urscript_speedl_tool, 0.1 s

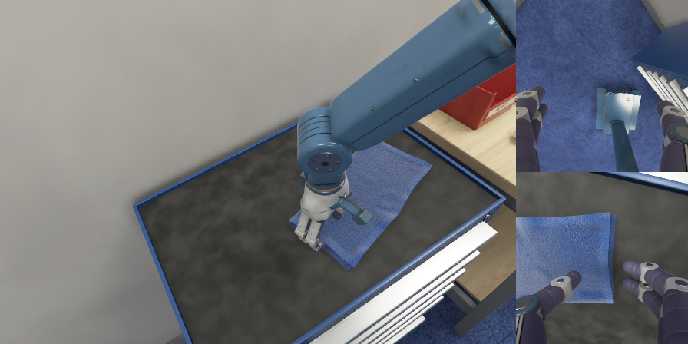R 57 552 326, 5 100 5, -70 7 -71, 49, tips 0 -33 145, 12 33 146, -12 33 146. L -249 368 -250, -1 100 0, 26 0 97, 126, tips 0 75 145, 12 -74 147, -12 -74 147. Camera 1584, -10 76 65, 99 13 0

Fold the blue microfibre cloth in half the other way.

speedl(in_tool([-0.004, 0.006, 0.082, -0.02, 0.00, -0.06]), a=5) # right
rq_move(192) # right
set_thumb([0.000, 0.040, 0.000]) # right
set_index([0.000, -0.033, 0.000]) # right
set_middle([0.000, -0.038, 0.000]) # right
speedl(in_tool([0.000, 0.000, 0.000, 0.00, 0.00, 0.00]), a=5) # left
rq_move(0) # left
set_thumb([0.000, 0.000, 0.000]) # left
set_index([0.000, 0.000, 0.000]) # left
set_middle([0.000, 0.000, 0.000]) # left
